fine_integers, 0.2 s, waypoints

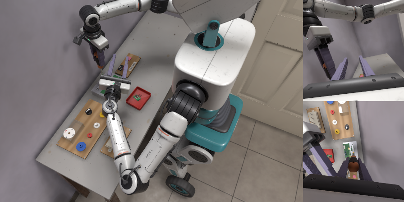R 527 83 992, 4 0 -100, 96 -28 4, 33. L 431 45 1018, 37 -93 5, -91 -37 -20, 47. Base. Camera -59 656 1887, 25 -47 -85, -88 -47 -1
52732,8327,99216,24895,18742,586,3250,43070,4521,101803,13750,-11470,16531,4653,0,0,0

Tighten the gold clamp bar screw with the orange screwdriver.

52682,8418,98616,22240,21708,527,43,43070,4530,101816,13748,-11472,16534,4653,-2,-3,0
